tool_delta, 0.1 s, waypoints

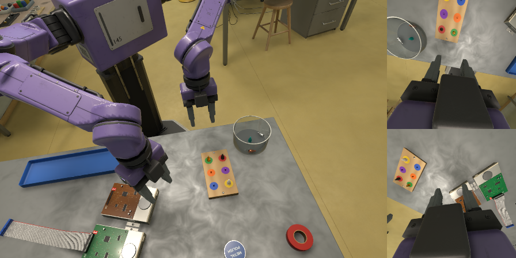R -134 479 228, 12 99 -8, -59 0 -81, 50. L -24 493 449, 3 99 -14, -99 0 -16, 50. Camera 643, -8 76 64, 99 10 0

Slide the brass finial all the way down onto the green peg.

done
